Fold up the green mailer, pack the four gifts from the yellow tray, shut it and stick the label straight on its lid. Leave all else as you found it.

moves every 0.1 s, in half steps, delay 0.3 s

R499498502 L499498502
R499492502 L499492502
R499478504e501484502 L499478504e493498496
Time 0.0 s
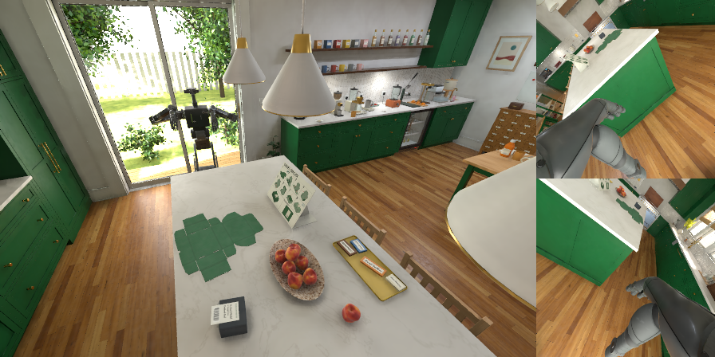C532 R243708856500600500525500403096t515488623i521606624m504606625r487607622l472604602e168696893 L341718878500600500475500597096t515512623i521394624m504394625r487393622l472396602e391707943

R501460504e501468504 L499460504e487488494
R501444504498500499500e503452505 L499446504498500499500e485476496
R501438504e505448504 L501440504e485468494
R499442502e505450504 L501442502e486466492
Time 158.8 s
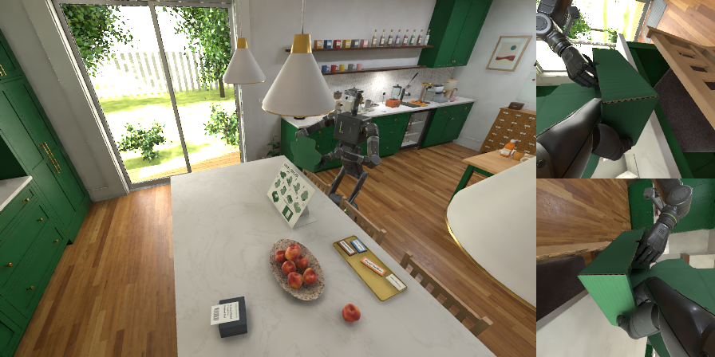C532 R568734709451576457566499424005t516535624i521554625m503555626r488556621l472552609e593716819 L604740668446569452567500426005t511464624i520443624m504445626r487444622l473443609e717724664

B514555500
B515558499
B516560499
B517562500
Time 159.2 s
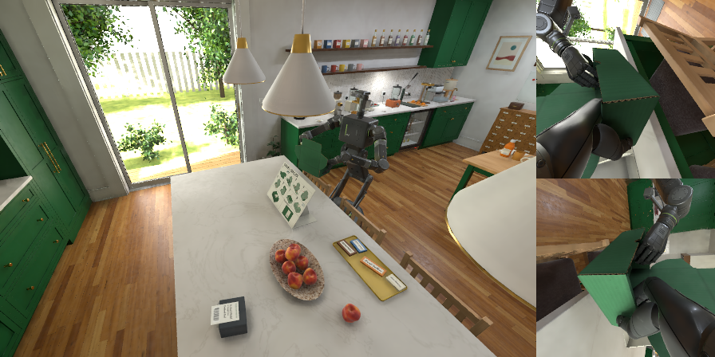C532 R576734689451576457566500424005t516535624i521554625m504555626r488556621l472552608e601716800 L612740648446569452567500426005t511464624i520443624m504445626r487444622l473443609e725724645

B517563500
B517565500
B518567499
Rr500499500l502499500 B518569500
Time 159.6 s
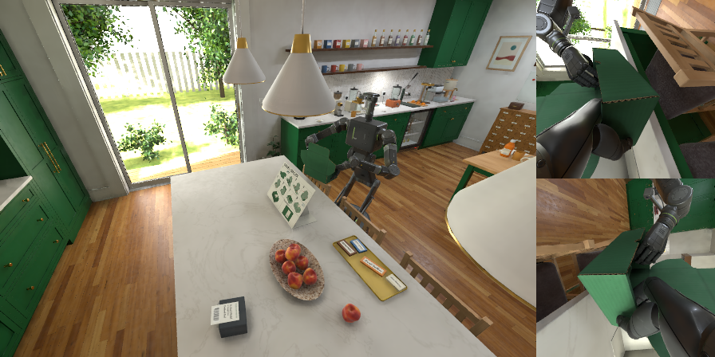C532 R586734664451576457565500424005t516535624i521554625m504555626r488556621l472552608e610716776 L621740624446569452567500425005t511464624i520443624m504445626r487444622l473443609e734724621

B519570500
B519572500
B519572499
B519572499
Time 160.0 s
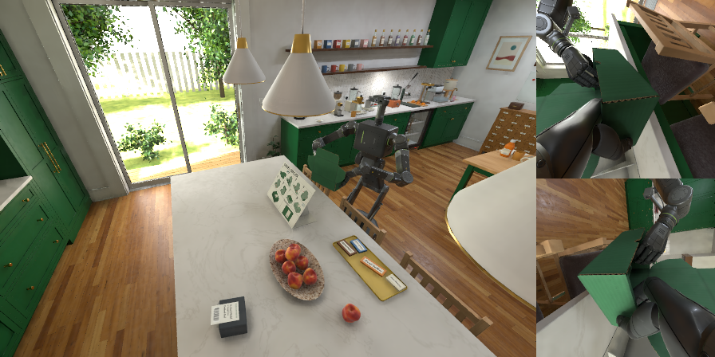C532 R595734641451576457565500424005t516535624i521554625m504555626r488556621l472552609e621716750 L630740600446569452567500425005t511464624i520443624m504445626r487444622l473443609e745724594

B519573500
B519573500
B519573500
B520574499
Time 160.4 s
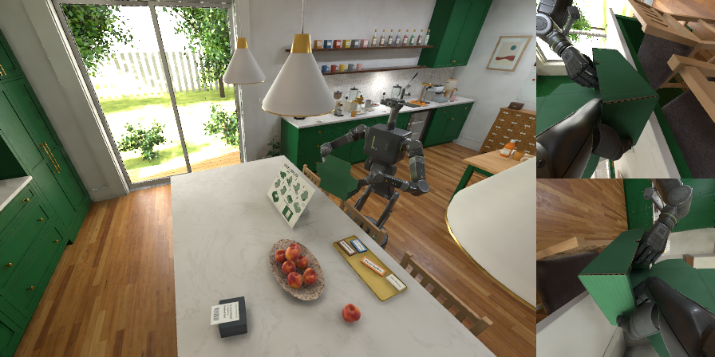C532 R608734609451576457565500424005t516535624i521554625m504555626r488556621l473552609e632716721 L643740568446569452566500425005t511464624i520443624m504445626r487444622l473443609e756724565

B519573499
B519573500
B519571500
B519570500
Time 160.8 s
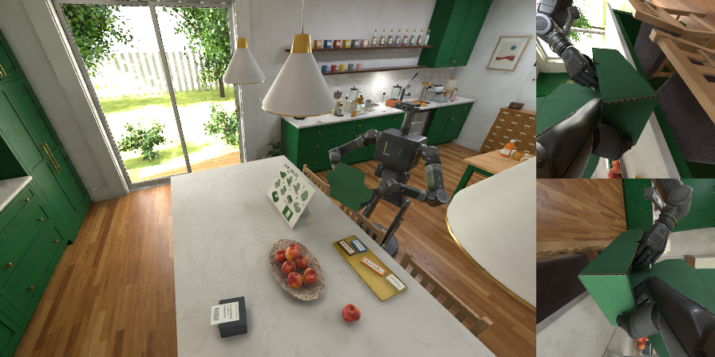C532 R619734579451576457565500424005t516535624i521554625m504555626r488556621l473552609e644716691 L655740538446569452566500425005t511464624i520443624m504445626r487444622l473443609e768724536

Lt501486495i500502499 B519570499
Lt501487495i500501499 B518568500
B518568500
B517565500
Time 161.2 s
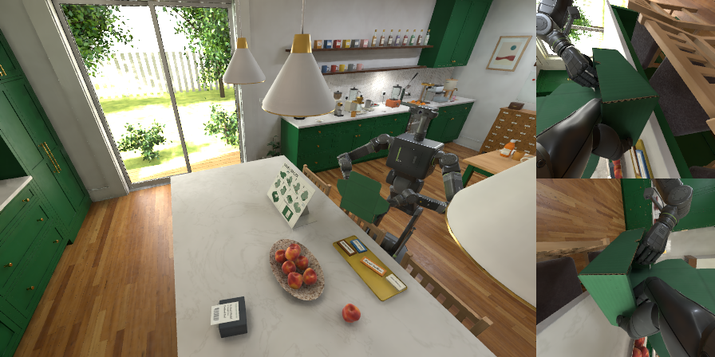C532 R630734550451576457565500424005t516535624i521554625m504555626r488556621l473552609e655716662 L666740510446569452566500425005t511464624i520443624m504445626r487444622l473443609e779724506

B517563499
B516561499
B516559500
B515557500
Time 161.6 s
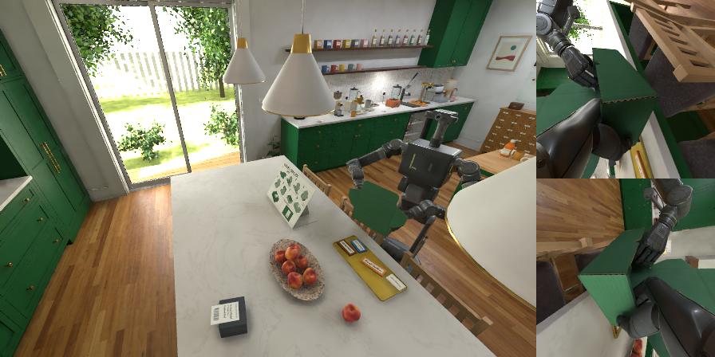C532 R641734523451576458565500424005t516535624i521554625m504555626r488556621l473552609e666716635 L676740482446569452566500425005t511464623i520443624m504445626r487444622l473443609e789724479

B514554500
B514552499
B513549500
B512546500
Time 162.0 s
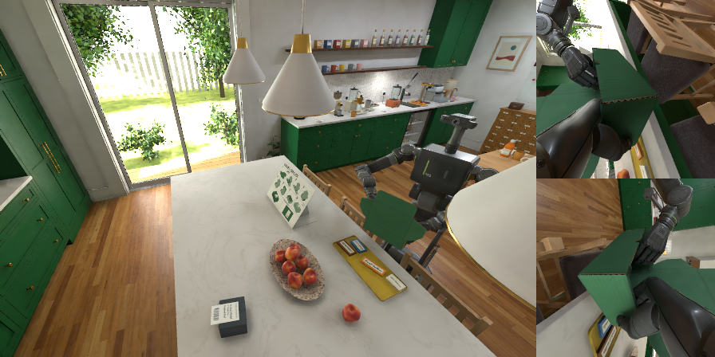C532 R650734500451576458565500424005t516535624i521554625m504555626r488556621l473552609e675716612 L685740459446569452566500425005t511464623i520443624m504445626r487444622l473443609e799724455

B511543500
B511540499
B510537500
B509533500
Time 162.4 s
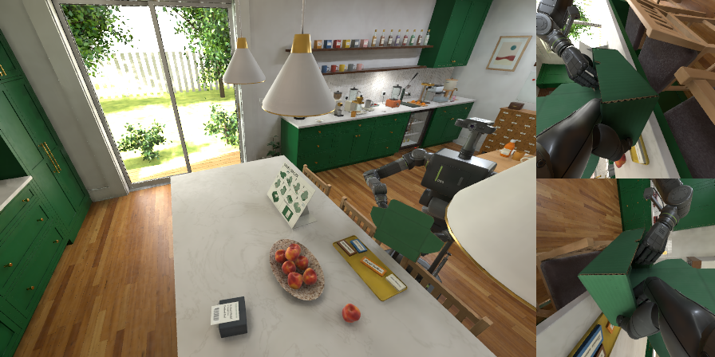C532 R657734481451576458565500424005t516535624i521554625m504555626r488556621l473552609e683716592 L693740440446569452566500425005t511464623i520443624m504445626r487444622l473443609e806724435

B508529500
B507526500
B506522500
B505518500
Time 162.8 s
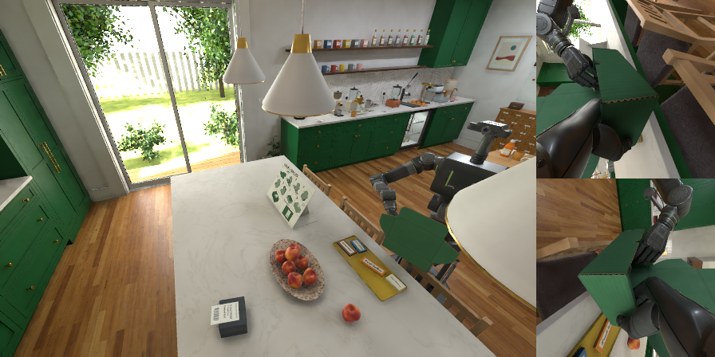C532 R663734466451576458565500424005t516535624i521554625m504555626r488556621l473552609e689716577 L698740425446569452566500425005t511464623i520443624m504445626r487444622l473443609e812724420

Rt503519493i499492497m500492496r500498499l503498499 B504515500
B503511500
B501507500
Rm501493497l502499499
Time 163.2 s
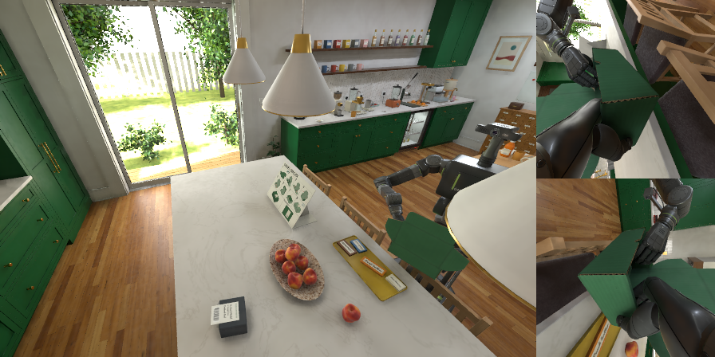C532 R666734458451576458565500424005t516535624i521554625m504555626r488556621l473552609e692716568 L702740417446569452566500425005t511464623i520443624m504445626r487444622l473443609e815724411

hold
hold
Rl501500500
hold
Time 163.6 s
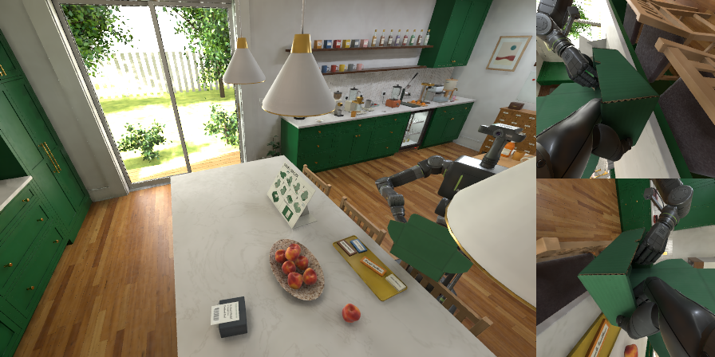C532 R667734456451576458565500424005t516535624i521554625m504555626r488556621l473552609e694716564 L703740414446569452566500425005t511464623i520443624m504445626r487444622l473443609e817724408

hold
hold
hold
hold
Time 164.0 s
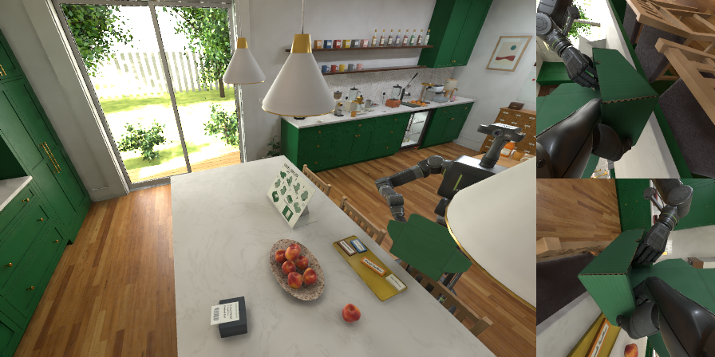C532 R667734456451576458565500424005t516535624i521554625m504555626r488556621l473552609e694716564 L702740415446569452566500425005t511464623i520443624m504445626r487444622l473443609e817724408

Lt501485495i500502500r500503499 B501501500
Lt502483494i500503499m501510495 B505506501
Lt502481493i500504499m501511495 B511514501
B517523502
Lr501504498 B523531503
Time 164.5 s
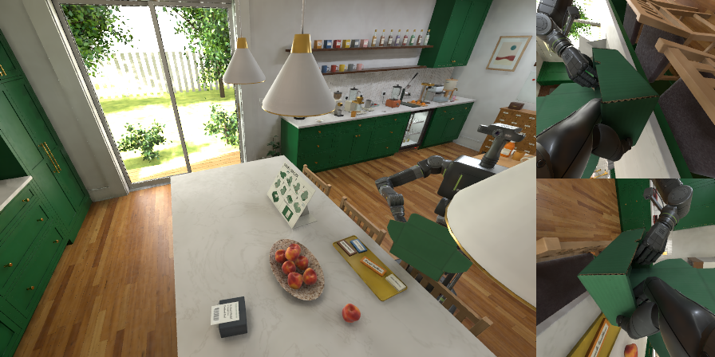C532 R667734456451576458565500424005t516535624i521554625m504555626r488556621l473552609e694716564 L702740415446569452566500425005t511464623i520443624m504445626r487444622l473443609e817724408

B529538504
B534544504
B537549505
B540553505
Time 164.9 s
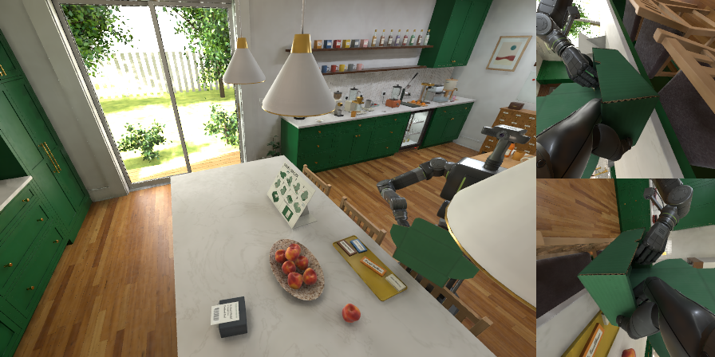C532 R667734445451576457565499424005t516535624i521554625m504555626r488556621l473552609e693716553 L703740404446569452567500425005t511464623i521444624m504445626r487444622l473443609e817724397

B542556505
B543557505
B543556506
B542554505
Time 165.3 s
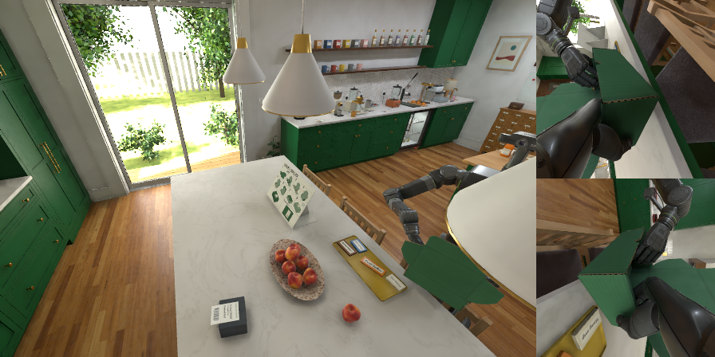C532 R668734418452576457566499425005t516535624i521554625m504555626r488556621l473552609e692716526 L704740378447569451568500426005t511464623i521444624m504445626r488445621l473443609e818724373

B539551505
B535547504
B532542504
B527536503
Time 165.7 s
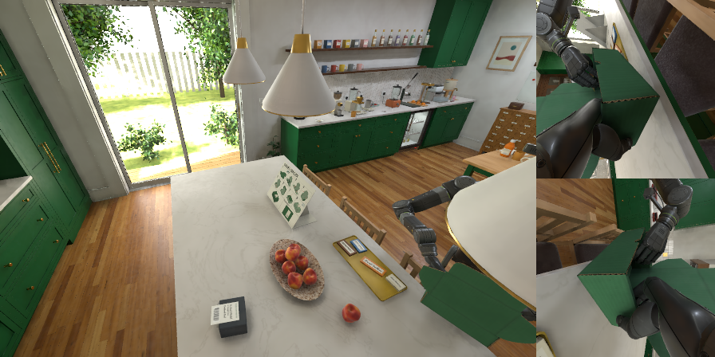C532 R669734389452576456567500426005t516535624i521554625m504555626r488556621l473552609e692716495 L705740350447569451569500427005t511464623i521444624m504445626r488445621l473443609e820724343

B522529503
B516521502
B509512501
hold
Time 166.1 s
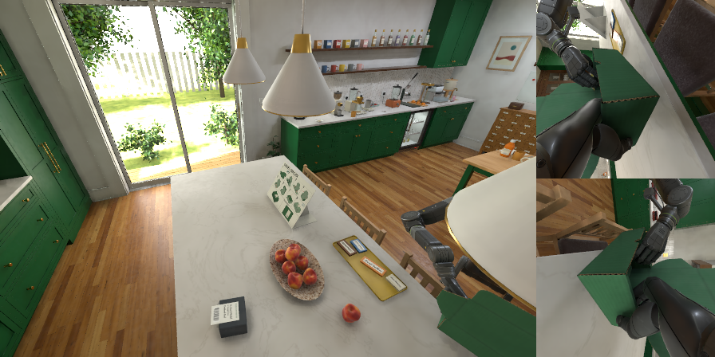C532 R670734362453576456568500427005t516535624i521554625m504555626r488556621l473552609e692716472 L707740322448569450569500428005t511464623i521444624m504445626r488445621l473443609e822724321

hold
Rt502519493m500492496r500499500l500499500
hold
hold
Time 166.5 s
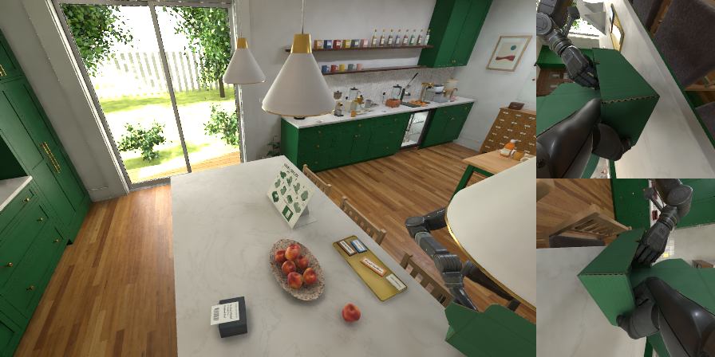C532 R671734354453576455569500427005t516535624i521554625m504555626r488556621l473552609e692716464 L708740314448569450570500428005t511464623i521444624m504445626r488445621l473443609e822724314

hold
Rm501493496r500498499l502498499
hold
hold
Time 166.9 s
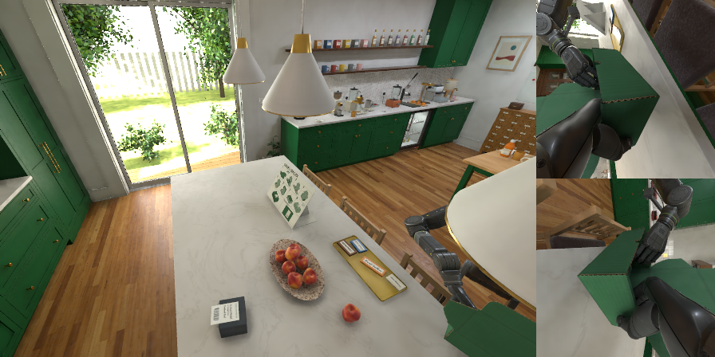C532 R670734355453576455569500427005t516535624i521554625m503555626r487556621l472552609e692716464 L708740315448569450570500428005t511464623i521444624m504445626r488445621l473443609e822724314

hold
hold
R499500512500506500500 L492500506500504500500
R497504526500512500500 L480504513500510500500
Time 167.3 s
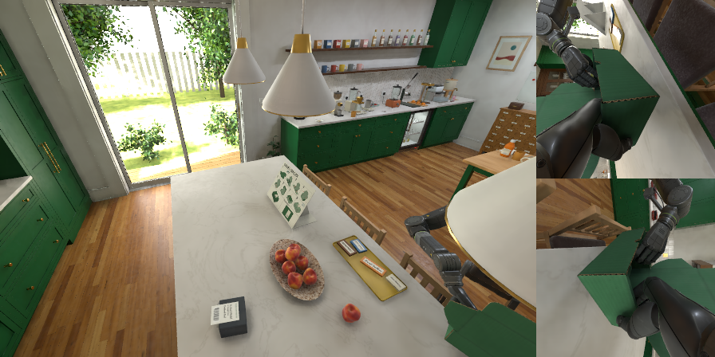C532 R671734354453576455569500427005t516535624i521554625m503555626r487556621l472552608e692716464 L708740315448569450570500428005t511464623i521444624m504445626r488445621l473443609e822724314

R493508542500518500500 L469508521499516502500t503481493r500503499
R491512547498520499500 L462512525499520502500
R490514551498522499500 L457514527499522502500
R491520554500524500500 L455518529500524500500
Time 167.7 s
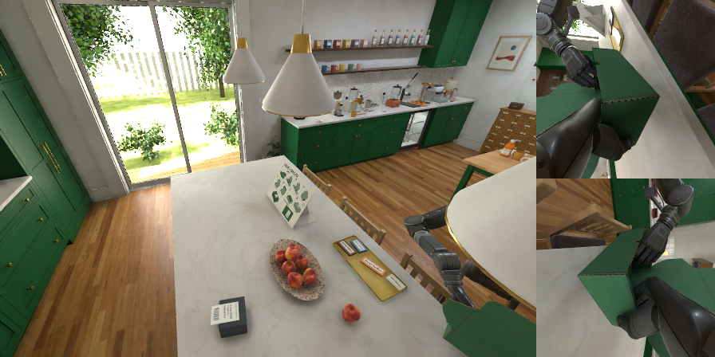C532 R670735356451576457566500425005t516535624i521554625m503555626r487556621l472551608e692716466 L706741316447569451568500426005t511464623i521444624m504445626r488445621l473443609e821724314

R491522554500526500500 L454520531500524500500
R493524554500526500500 L452522530500524500500
R494526550500524500500 L455524529500522500500
R495528546500522500500 L459528528499522502500
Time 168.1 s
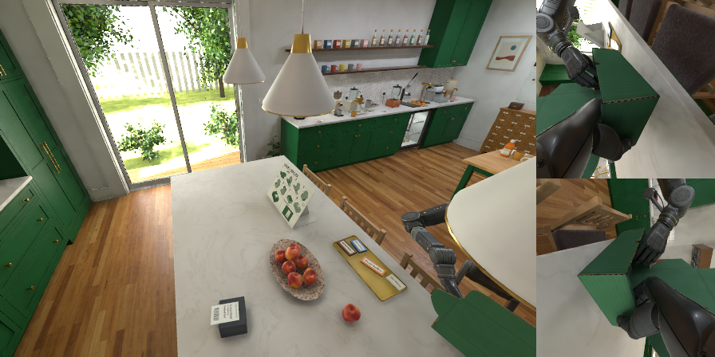C532 R668738366446576464555500417005t516535624i521554625m503555626r487556621l472551608e693718476 L698744321440569459556500417005t511464623i521444624m504445626r487445621l473443609e814723316

R495530540500518500500 L466530526499518502500
R497532532498516499500 L471532521500514500500
R499530518 L484528514500508500500
R502526507 L495526505
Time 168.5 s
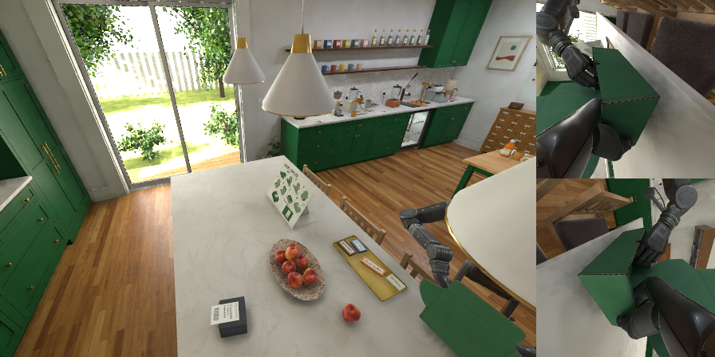C532 R666744376441576473541500409005t516535624i521554625m503555625r487556621l472551608e696720485 L688749327435569469543499410005t511464623i521444624m504445626r487445621l473443609e804723319

R502518501 L502520501
R504514499 L502514499
R502508499
hold
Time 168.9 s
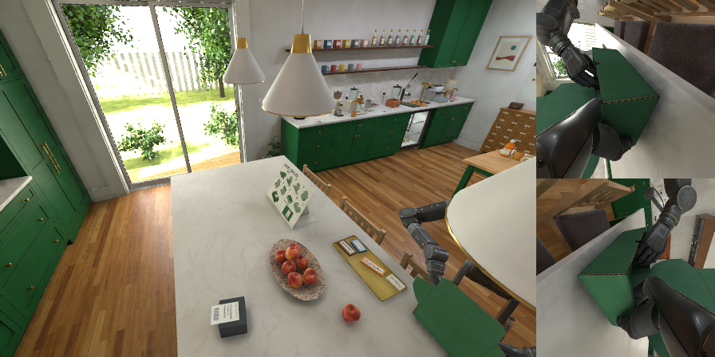C532 R665750381439576477535499406005t516535624i521554625m503555625r487556621l472551608e699723489 L684755330433569473536499407005t511464623i521444624m504445626r487445621l473443609e800724323

Rt502520493m501493497l501500500
hold
hold
hold
